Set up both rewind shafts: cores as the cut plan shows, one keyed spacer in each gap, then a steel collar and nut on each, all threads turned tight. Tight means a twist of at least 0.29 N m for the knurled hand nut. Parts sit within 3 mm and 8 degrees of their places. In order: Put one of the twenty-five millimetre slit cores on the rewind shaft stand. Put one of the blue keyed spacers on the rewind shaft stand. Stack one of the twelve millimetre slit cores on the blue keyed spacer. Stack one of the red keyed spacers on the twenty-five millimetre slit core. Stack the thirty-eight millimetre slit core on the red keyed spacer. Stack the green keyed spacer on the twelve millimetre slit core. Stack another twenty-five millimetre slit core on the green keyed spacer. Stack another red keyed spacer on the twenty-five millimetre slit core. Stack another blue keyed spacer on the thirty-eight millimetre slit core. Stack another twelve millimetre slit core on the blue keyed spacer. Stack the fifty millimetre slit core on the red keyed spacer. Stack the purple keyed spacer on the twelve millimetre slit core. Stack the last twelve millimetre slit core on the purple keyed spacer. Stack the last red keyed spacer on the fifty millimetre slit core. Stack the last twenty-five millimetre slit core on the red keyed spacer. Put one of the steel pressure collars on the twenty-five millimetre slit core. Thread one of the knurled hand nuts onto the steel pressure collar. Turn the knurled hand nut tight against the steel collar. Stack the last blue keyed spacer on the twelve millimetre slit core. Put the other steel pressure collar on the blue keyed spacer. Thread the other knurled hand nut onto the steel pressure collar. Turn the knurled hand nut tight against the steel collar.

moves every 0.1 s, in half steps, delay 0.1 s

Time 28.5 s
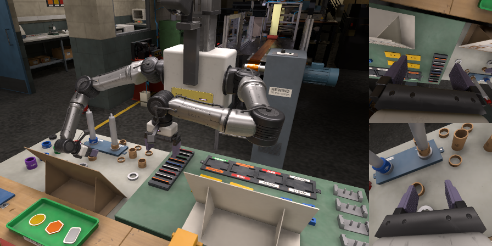C527 R377700549551559563578500437060e373613572 L483628439500600500409500542094e561590417

R577500487493566510500
R579500503495566511500
R584500531496562509500
R584504554496558509500
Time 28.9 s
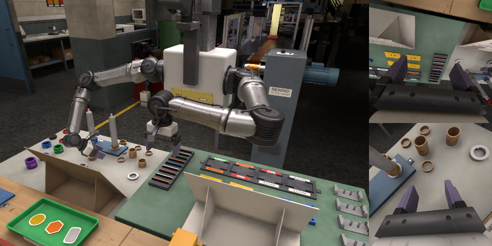C527 R392700546568566532542501409060e374607582 L483628439500600500409500542094e561590417

R579518565497548508500
R571532562498538506500
R555544543499524504500
R535544523500512503500
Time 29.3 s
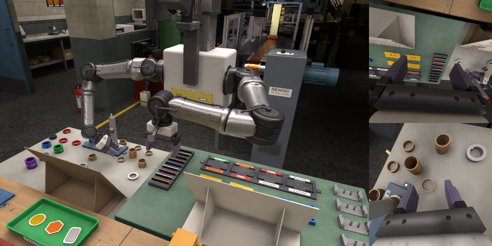C527 R408704557571570506508500400060e375599593 L483628439500600500409500542094e561590417

R514530508
R505512504
hold
hold
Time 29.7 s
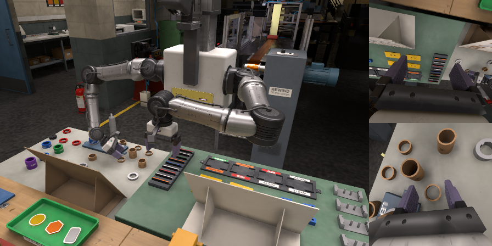C527 R412710560571571502503500400060e376603592 L483628438500600500409500542094e561590417

R503512500
R506524499
R510530500
R510528500
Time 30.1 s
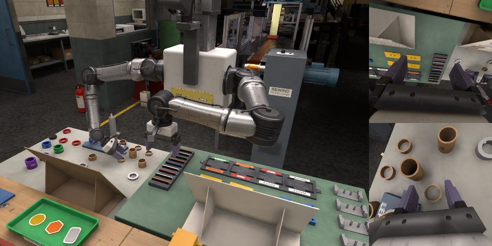C527 R413712560571571502503500400060e376605591 L483628439500600500409500542094e561590417

R507524500e499520484
R504520501500500500474
R501512498
hold
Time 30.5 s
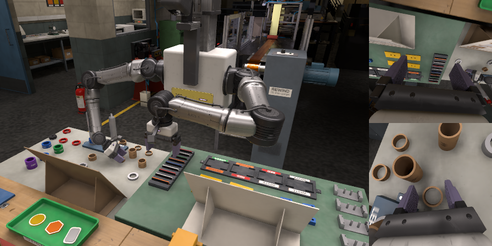C527 R414717560571571502503500400060e376609589 L483628439500600500409500542094e561590417

hold
hold
hold
hold
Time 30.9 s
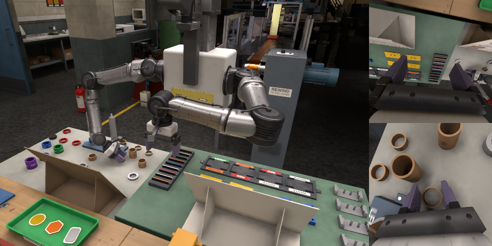C527 R414718560571571502503500400045e376609589 L483628439500600500409500542094e561590417

hold
R500494500
R500468500
R500436500
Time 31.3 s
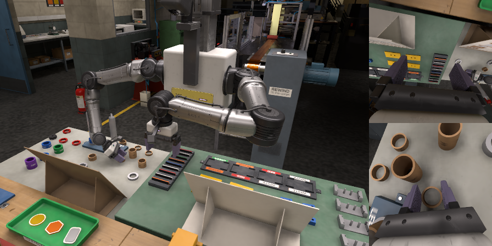C527 R414717560571571502503500400045e376609589 L483628439500600500409500542094e561590417

R496406502500494500500
R495390504498484499500
R495384506498476499500
R497382508501472498500
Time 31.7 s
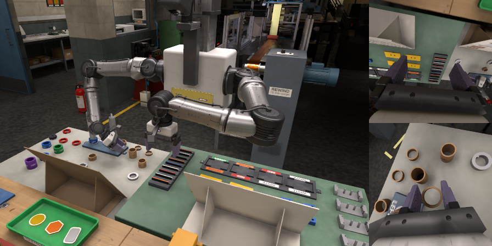C527 R414698561570571507510500400045e376595595 L483628439500600500409500542094e561590417

R496382509501468498500
R493382510501466498500
R488384513501462498500
R481386519501458498500
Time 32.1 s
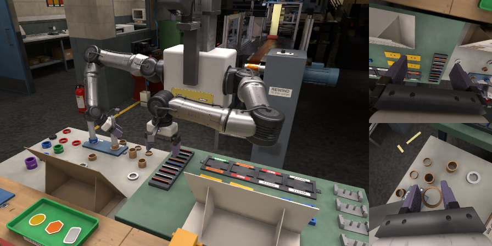C527 R413674562567571522532500405045e379579603 L483628439500600500409500542094e561590417

R469392529501448498500e526446532
R456402540501440498500e528454533
R441424551501434498500
R430444558501432498500
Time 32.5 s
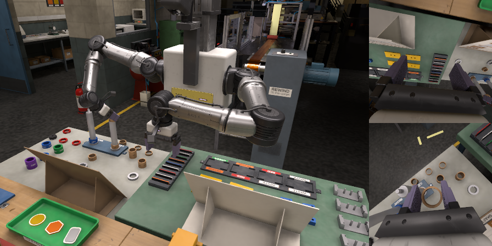C527 R405653569554571545564500423045e384567609 L483628439500600500409500542094e561590417

R421466564501430498500
R415484566500430500500
R408496569502430501500
R405500569502430501500
